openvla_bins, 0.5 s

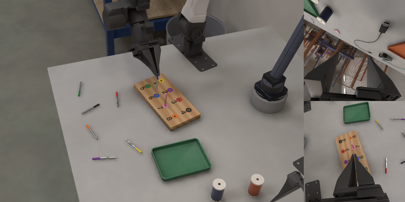R 13 -80 1143, 25 97 9, -92 26 -29, 4. L 264 232 822, -80 50 32, 37 84 -39, 75. Camera 858, 2 -71 -71

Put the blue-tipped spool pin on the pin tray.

135 136 118 115 73 143 0 128 128 128 128 128 128 255
